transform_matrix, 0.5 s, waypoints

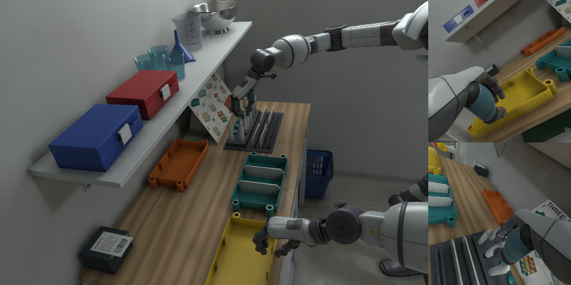R 774 -364 139, 0 -1 -100, 94 34 0, 10, tips 22 42 153, 34 71 154, 8 74 155. L 774 357 89, 32 -11 -94, -89 32 -34, 20, tips 21 -38 153, 34 -78 155, 9 -79 155. Base. Camera 870 963 883, 4 -83 -55, -99 3 -12
right matrix: -0.344 0.939 0.002 0.774 0.939 0.344 -0.005 -0.364 -0.006 0.000 -1.000 0.139; gripper: 0.010; thumb: 0.022 0.042 0.153; index: 0.034 0.071 0.154; middle: 0.008 0.074 0.155
left matrix: -0.334 -0.886 0.321 0.774 -0.942 0.316 -0.109 0.357 -0.004 -0.339 -0.941 0.089; gripper: 0.020; thumb: 0.021 -0.038 0.153; index: 0.034 -0.078 0.155; middle: 0.009 -0.079 0.155
base: 0.000 0.000 0.000

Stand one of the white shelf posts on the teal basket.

right matrix: -0.344 0.939 -0.007 0.766 0.939 0.344 -0.007 -0.348 -0.005 -0.009 -1.000 0.159; gripper: 0.000; thumb: 0.023 0.058 0.148; index: 0.032 0.063 0.152; middle: 0.008 0.065 0.151
left index: 0.034 -0.078 0.154; middle: 0.009 -0.078 0.155
